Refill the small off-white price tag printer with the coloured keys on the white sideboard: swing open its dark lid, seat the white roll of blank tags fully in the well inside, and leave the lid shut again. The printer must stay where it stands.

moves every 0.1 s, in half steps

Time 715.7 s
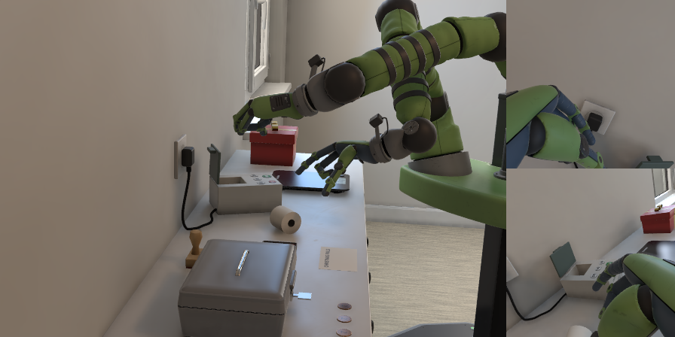C514 R537608642426563478464489593084t515473641i515610644m506534590e590519703 L503578631470564571594507534019t517483647i515432644m506466581e630525636

Rt500499500m500499492
Rm500500493
R496502500t500508502i500494500
R486512499t500511502i500489500
R472524496t500511502i500488500
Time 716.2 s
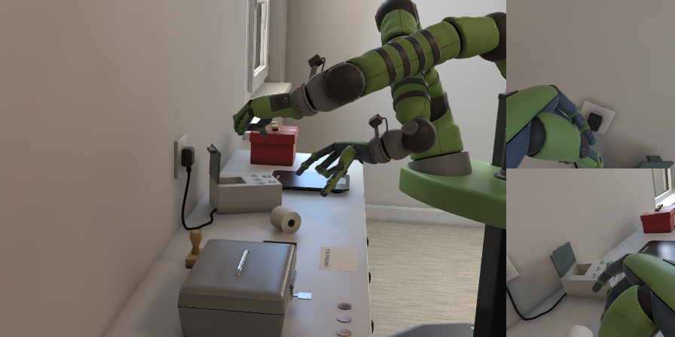C514 R536608642426563478464489593074t515480643i515604644m507533581e589520703 L503578631470564571594507534019t517483647i515432644m506466581e630525636

R462534494500502500500t500508502i500488500
R457538493t500510500i500488500
R457540493i500495500
R462540494i500495500
R470538496t499501503i500498500
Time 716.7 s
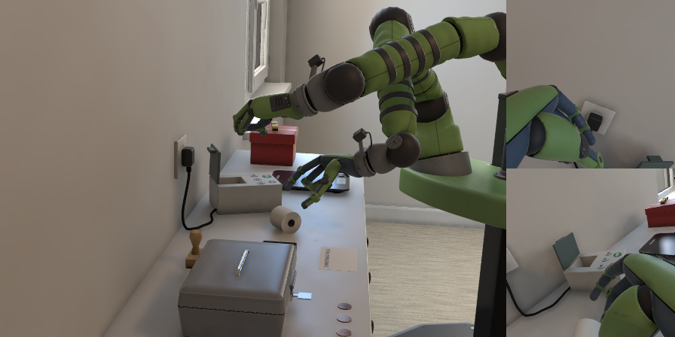C514 R528616640425563479465489593056t515491646i515590644m507533581e585526700 L503578631470564571594507534019t517483647i515432644m506466581e630525636

R480538497t500502500i500493500m500500498
R486534499t500497500i500498500m500500501
R490534499t500500497m500500501
R492530498t500500497
R494524498
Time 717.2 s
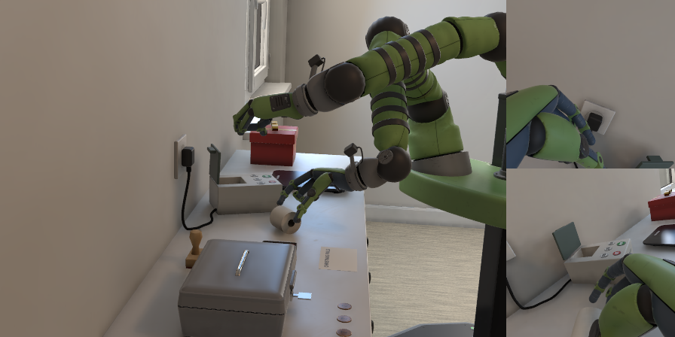C514 R524624639425563479465489593054t515490644i515586644m507533581e583532697 L503578631470564571594507534019t517483647i515432644m506466581e630525636

R498514500
Rt500504500
Rt500503501i500496500m500500499
R500498502t500508502i500491499m500500496
Rt500501500i500501500m500501500
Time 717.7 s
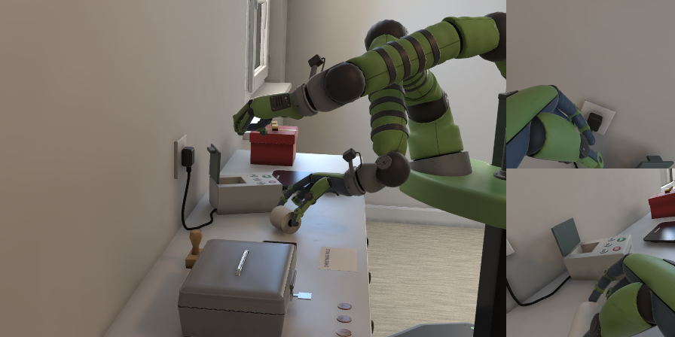C514 R524626639425563479465489593047t515496644i515582643m507533580e583533696 L503578631470564571594507534019t517483647i515432644m506466581e630525636

Rt500501500i500499500m500500501
Rt500504500i500495500m500500502
Rt500505501i500495500
Rt500505501i500495500
Ri500498500
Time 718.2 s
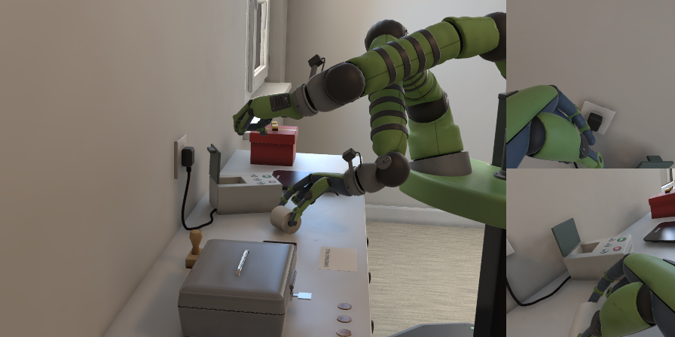C514 R524626639425563479465489593041t515500645i515579644m506534580e583533696 L503578631470564571594507534019t517483647i515432644m506466581e630525636

Rt500508502i501492499m500500497
Rt500513503i501487498m500500496
Rt500514502i501486497m500500496
Rt500513502i501485497m500500496
Rm500500496
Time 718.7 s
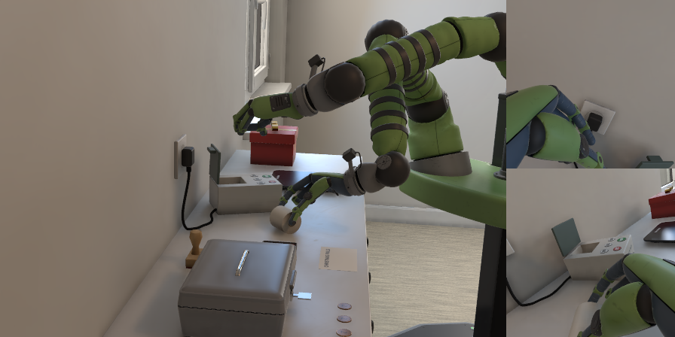C514 R524626639425563479465489593037t515504646i516577644m506534576e583533696 L503578631470564571594507534019t517483647i515432644m506466581e630525636

Ri500484497m500500496
Ri500485497m500500496
hold
Rm501500496
hold
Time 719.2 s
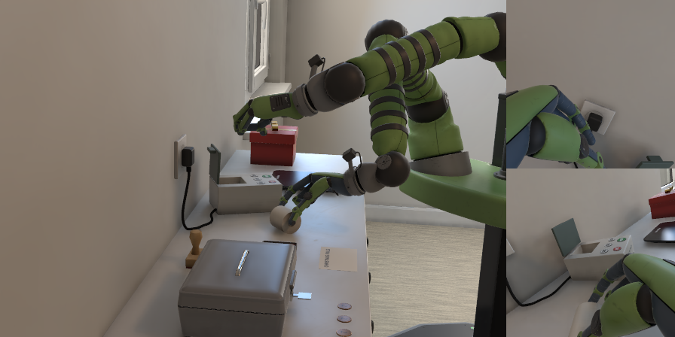C514 R524626639425563479465489593036t515505647i515577644m507535571e583533696 L503578631470564571594507534019t517483647i515432644m506466581e630525636

R502496502m500501496
R502492502
R502484502
R500478502
R500476502
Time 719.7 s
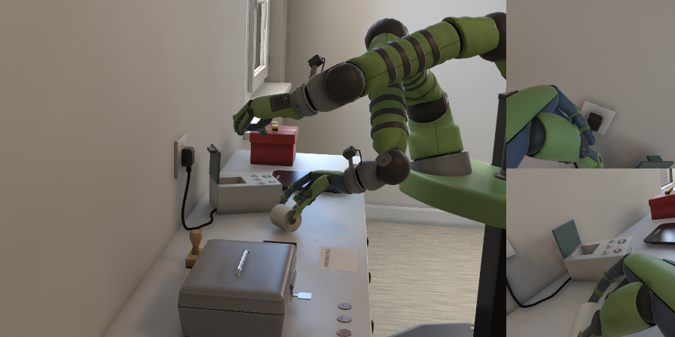C514 R524624639425563479465489593037t515505647i515577644m507536567e583532697 L503578631470564571594507534019t517483647i515432644m506466581e630525636

hold
hold
hold
hold
R502482502
R500462504
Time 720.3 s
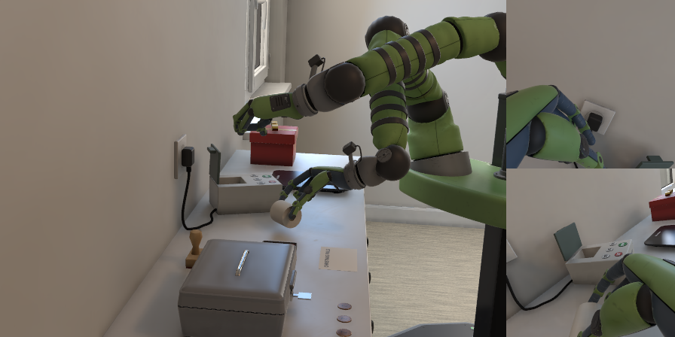C514 R524622639425563479465489593037t515505647i515577644m507536567e583531698 L503578631470564571594507534019t517483647i515432644m506466581e630525636

R497432510
R491414521500502500500
R481406541500504500500
R470410564500506500500
R456434591502512500500
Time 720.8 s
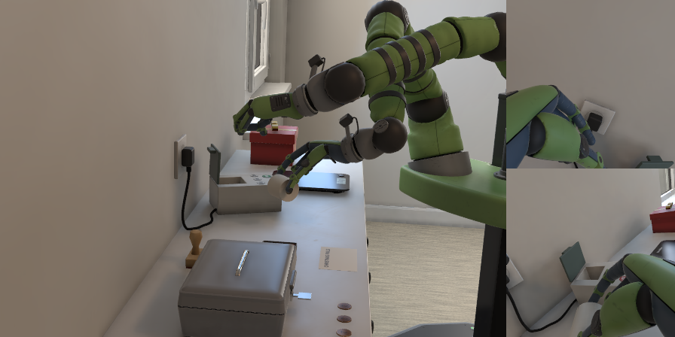C514 R521606644425563480466489594037t515505647i515577644m507536567e583520706 L503578631470564571594507534019t517483647i515432644m506466581e630525636

R445458608502516498500 L500500504
R439480618502522498500t500510501m500501499 L493508512500502500500
R437488620500522498500 L484518527500504500500
R435492620502522498500 L471534548500506500500
R433492612502522498500 L460546565500508500500
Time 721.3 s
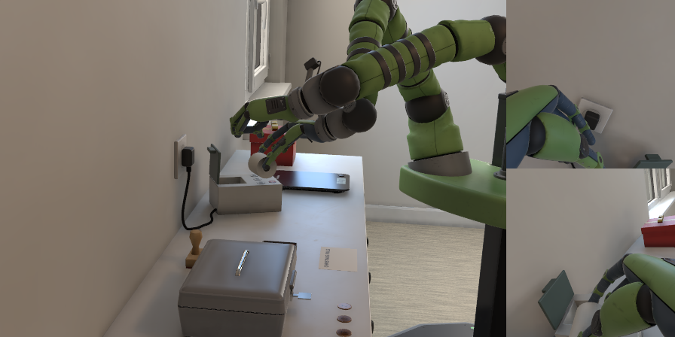C514 R508601668424565491479489597038t515504646i515577644m507536566e578513720 L501581635471564571595507532019t517483647i515432644m506466581e627528637

R425496587502518498500 L452554573498510500500
R419502557500514498500 L452556573498510500500
R427506523 L460548563500510502500
R442506504 L469534548
R468504496 L484518529500504502500
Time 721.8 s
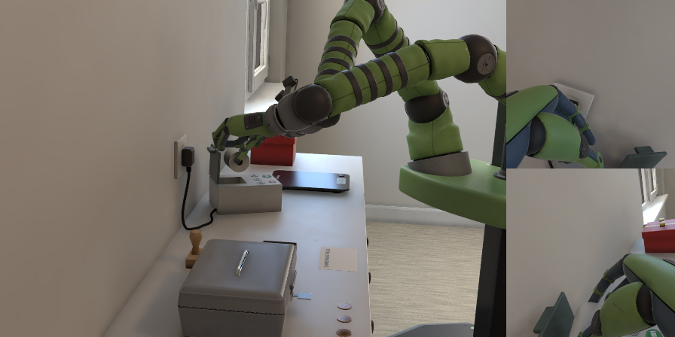C514 R493602680425566498488489599038t515504646i515577644m507537566e571514724 L492592648476564573596507525019t517483647i515432644m506466581e619538641

hold
hold
L502498500500500500500
R502498500 L502498500
hold
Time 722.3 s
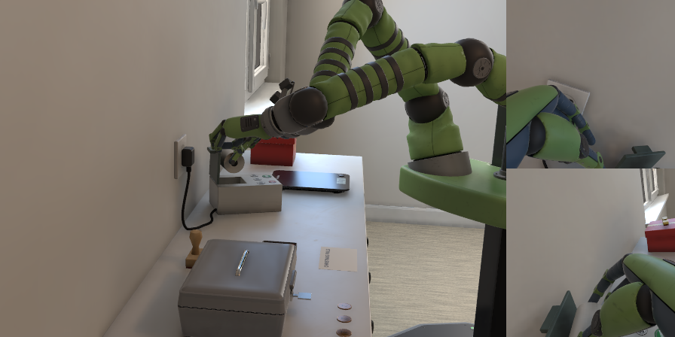C514 R491602679425566498488489599038t515504646i515577644m507537566e571515724 L491593650476564573597507525019t517483647i515432644m506466581e617540641

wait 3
R504496500 L504498500
hold
hold
R504498500 L504498500
hold
hold
R502498500
R500500500500502500500
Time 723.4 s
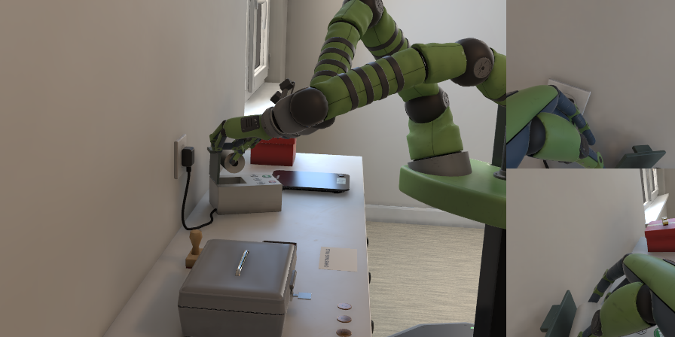C514 R491602679425566498487489599038t515504646i515577644m507537566e571515724 L491593650476564573597507525019t517483647i515432644m506466581e618539641

R498506500500506500500t501510501
R496512502502508500500
R496520502502508500500
R498524502
R500528502
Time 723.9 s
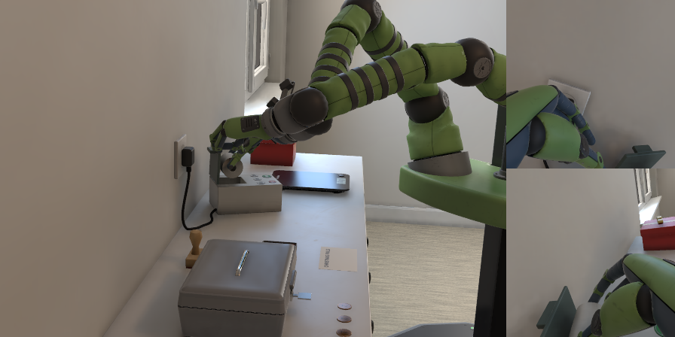C514 R490606679425566502492488599038t515504646i515577644m507537566e570518721 L491593650476564573597507525019t517483647i515432644m506466581e618539641

R502532502
R502534502
R502536500
R502534500
R502528500t500505501i500493499
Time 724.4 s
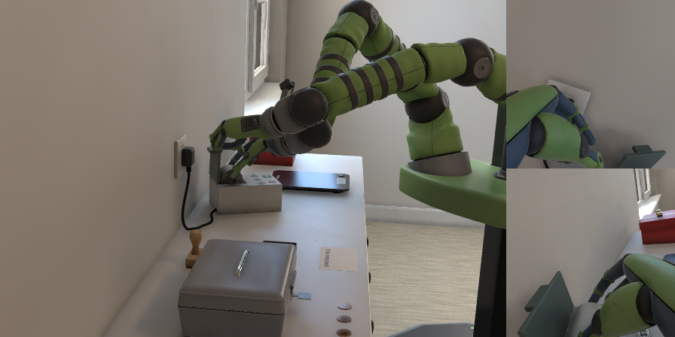C514 R490613679425566502492488599038t515504646i515577644m507537566e568522719 L491593650476564573597507525019t517483647i515432644m506466581e618539641

Rt501500500i500500501
Rt500499500i500501500
Rt500498500i500501500
Rt500498500i500501499
hold
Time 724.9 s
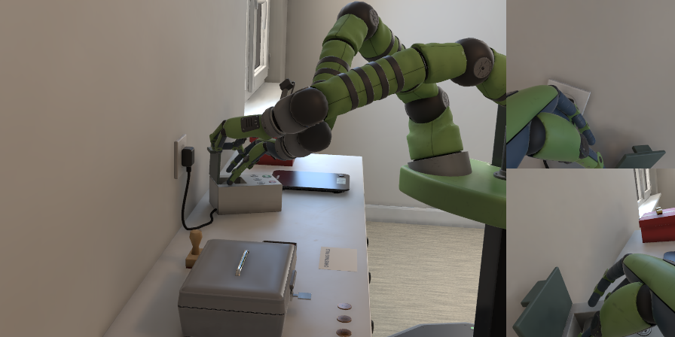C514 R490615679425566502492488599042t515501646i515580644m507537566e567523718 L491593650476564573597507525019t517483647i515432644m506466581e618539641

R504492502
R508480502
R519464509i500501500m500499502
R533452520m500499507
R553448539t500500499m500497509
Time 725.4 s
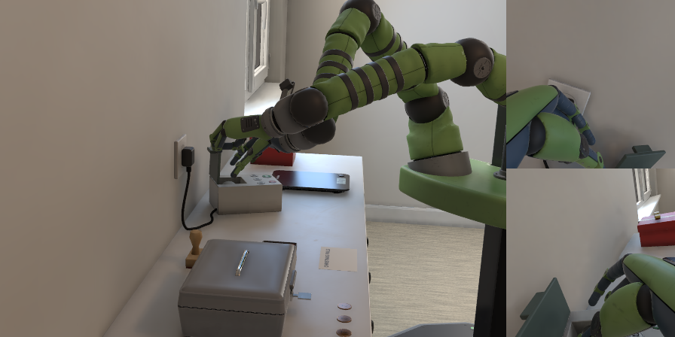C514 R493610681425566502492488599042t515501646i515581644m507535571e569520720 L491593650476564573597507525019t517483647i515432644m506466581e618539641

R570452556500498500500m500498510
R578458565m500499507
R576464565500496500500m500500503
R565470554m500500503
R549478541 L502498500
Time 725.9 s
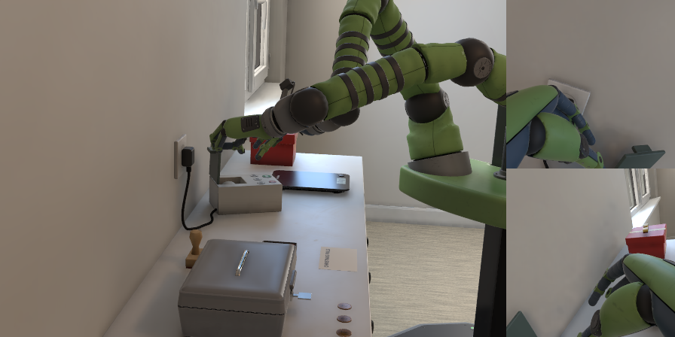C514 R508602693425566500489488599041t516501645i515581644m506534579e576507732 L491593650477564573597507525019t517483647i515432644m506466581e618539641

R532486526
R517492515
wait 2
R502498500
hold
R502496502t499497499i500503500 L502498504
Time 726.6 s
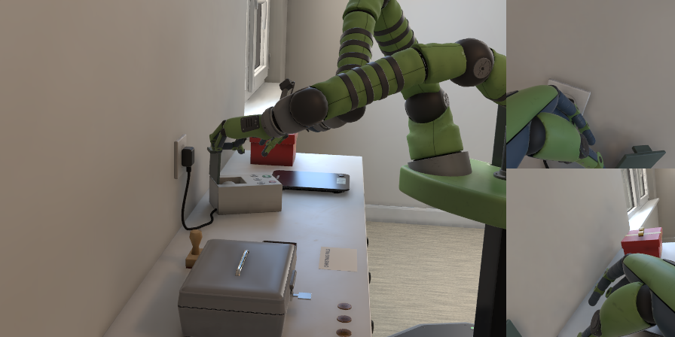C514 R511601696425566500490488599041t516501645i515581644m506534580e577504735 L491593650476564573597507525019t517483647i515432644m506466581e618539641

R509490509t500492498i501508500 L497506514
R515482523t500486498i501513500 L492514531
R529468542t499485500i500516500m500500501 L483528551
R538456558t500488500i500517500 L478536565500498500500
R544448567t500483497i500516500 L477540576
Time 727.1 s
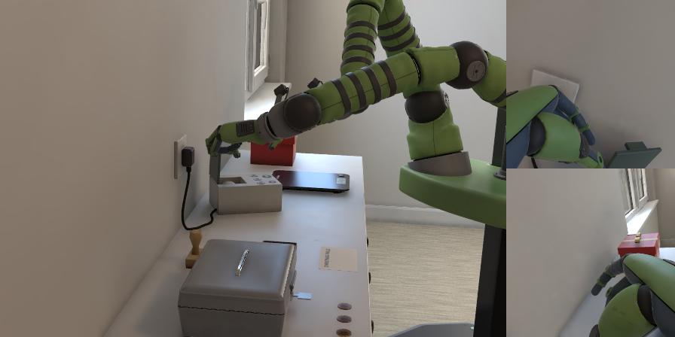C514 R515595703425566500490488599070t515484644i515603644m506534581e580500741 L488598658476564573597507525019t517483647i515432644m506466581e616541644

R546448567 L483532577500498498500e481512541
R540456558 L502524568502498494500
R531466542 L524516557503500488500
R518480525 L549512541505500484500
L562514528507500478500
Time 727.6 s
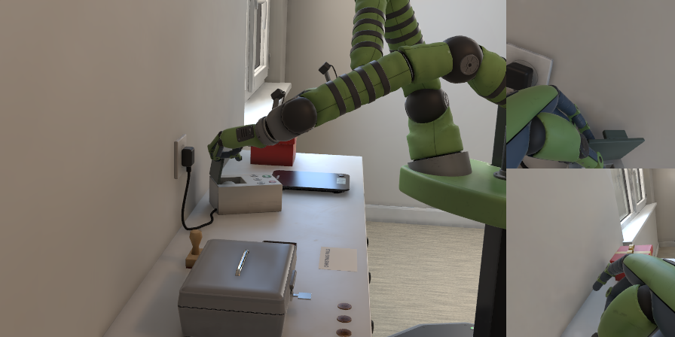C514 R521588712425566500489488599085t515472640i515610644m506534581e586494754 L490602670480564574597500526019t517483647i515432644m506466581e615539650

L567526520507500476500
L561536516507500476500
R502498500 L549544513505500478500
L535546510505500482500
L522542505503500486500
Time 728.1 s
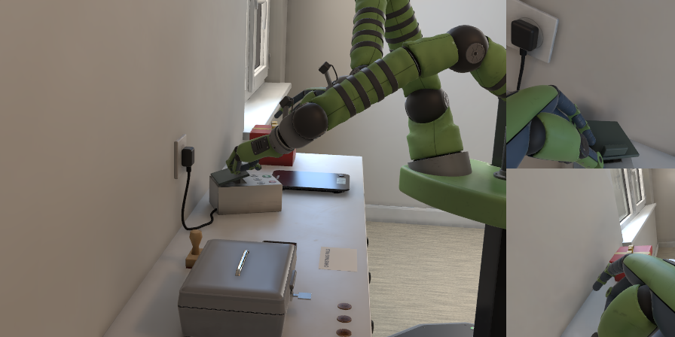C514 R521588713425566500490488599085t515472640i515610644m506534581e586494754 L501610674490563577595484526019t517483647i515432644m506466581e617533652

L514536501501502490500
L508532500502502494500
L506530500
L506530502500500496500i499500500
L508524502
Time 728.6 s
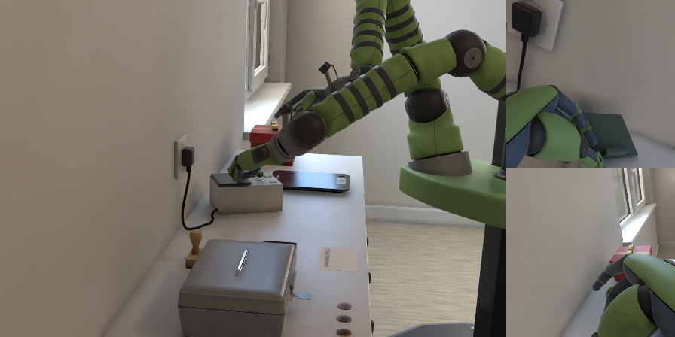C514 R521588713425566500490488599085t515472640i515610644m506534581e586494754 L502614674492562578595481525018t517483647i517435643m506466581e616536651

L508508500i498497501
L510492497
L512468493i497496502e505484514
L515444487500500496500t499505498i497494501
L535426478t498511498i498490501
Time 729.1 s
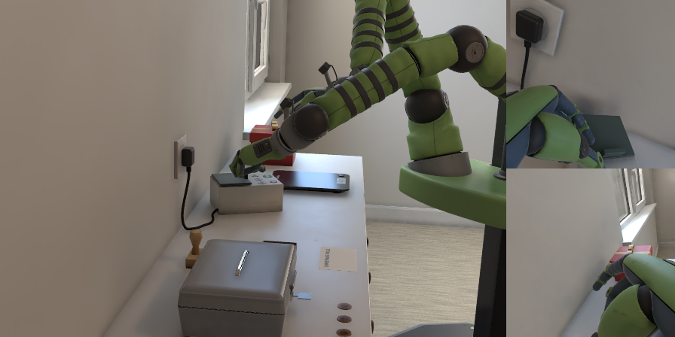C514 R521588713425566500490488599085t515472640i515610644m506534581e586494754 L504609672493563578594479525021t517483647i514430644m506466581e617533652

L558424468t499516497i501488500
L584432461t498521496i501486500
L596440458t499522495i501485499
L596448460t499520498i501484499
L586456463t499521498i500483500m500500499
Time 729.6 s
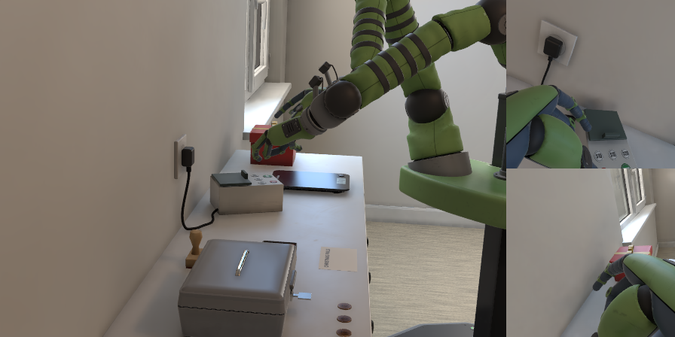C514 R521588713425566500490488599085t515472640i515610644m506534581e586494754 L520596664493563577594479526060t516510644i515406644m506466582e631517648

L568466470t500518498i500483500
L551476479t500516496i500487500e534470494
L529486488t500509497
L514492497
hold
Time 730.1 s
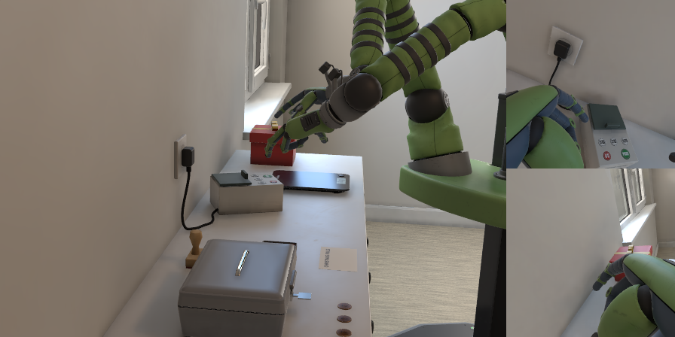C514 R521588713425566500490488599085t515472640i515610644m506534581e586494754 L528593661493563578594479525085t516528641i515390644m506466582e638511646

hold
L502498500
hold
hold
hold
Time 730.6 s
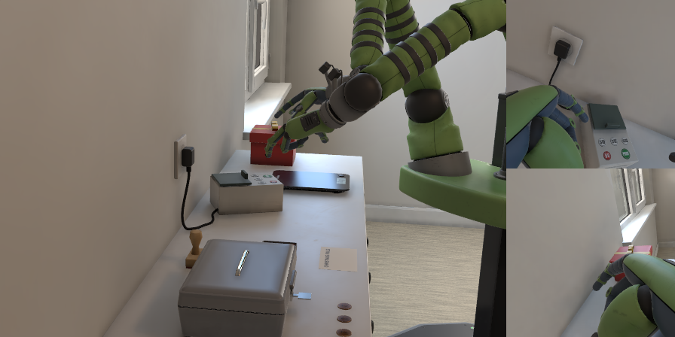C514 R521588713425566500490488599085t515472640i515610644m506534581e586494754 L528593661493563578594479525085t515528640i515390644m506466582e638511646

hold
hold
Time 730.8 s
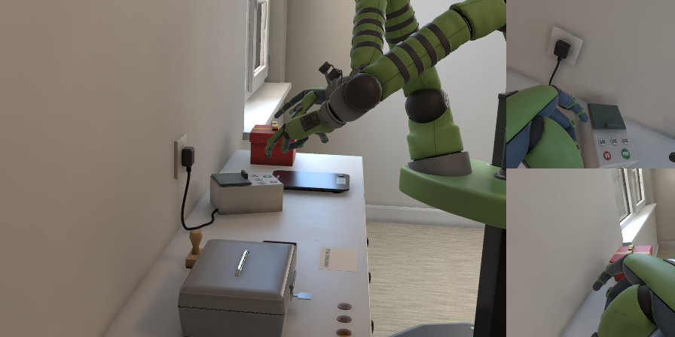C514 R521588713425566500490488599085t515472640i515610644m506534581e586494754 L528593661493563578594479525085t515528640i515390644m506466582e638511646

hold
hold
hold
hold
hold
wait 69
done
